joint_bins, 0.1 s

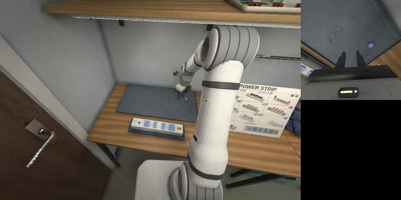R joints 4 29 106 1 46 -46, 569 -37 91, -1 1 -100, 66 -75 -2, 32. Torso joints 406. Base. Camera 3 153 676, 67 2 -74, 4 -100 0

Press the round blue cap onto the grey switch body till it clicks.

133 136 116 128 133 133 74 128 128 128 128
